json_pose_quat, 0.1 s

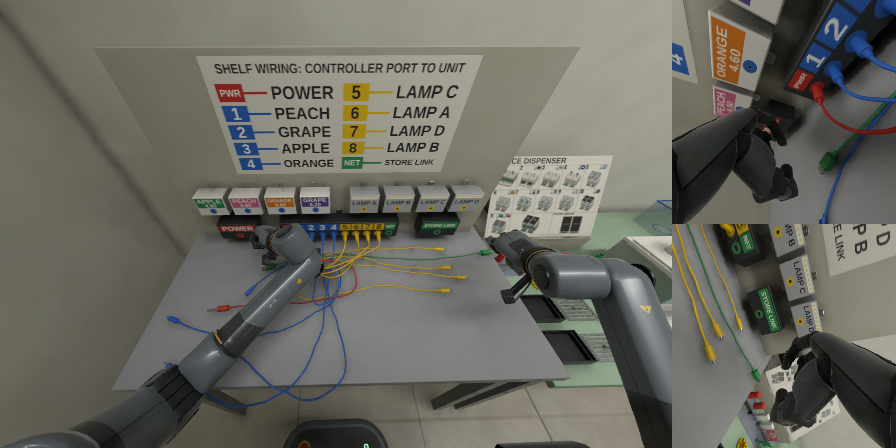R 483 -465 141, 27 -53 -81, 96 22 18, 16, tips 17 24 108, 26 68 109, 6 44 75, -13 40 67. L 563 211 83, -3 53 -85, -92 -35 -18, 15, tips 18 -24 108, 26 -68 109, 6 -44 75, -13 -41 66. Base. Camera 132 -2 621, 71 -2 -70, -3 -100 0
{"right": {"position": [0.483, -0.465, 0.141], "rotation": [0.286, 0.613, 0.727, -0.121], "gripper": 0.016, "thumb": [0.017, 0.024, 0.108], "index": [0.026, 0.068, 0.109], "middle": [0.006, 0.044, 0.075], "ring": [-0.013, 0.040, 0.067]}, "left": {"position": [0.563, 0.211, 0.083], "rotation": [0.221, -0.803, 0.528, 0.166], "gripper": 0.015, "thumb": [0.018, -0.024, 0.108], "index": [0.026, -0.068, 0.109], "middle": [0.006, -0.044, 0.075], "ring": [-0.013, -0.041, 0.066]}, "base": [0.000, 0.000, 0.000]}

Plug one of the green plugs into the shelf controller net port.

{"right": {"middle": [0.006, 0.044, 0.074], "ring": [-0.013, 0.041, 0.066]}, "left": {"position": [0.563, 0.210, 0.058], "rotation": [0.262, -0.763, 0.552, 0.211], "gripper": 0.016}}
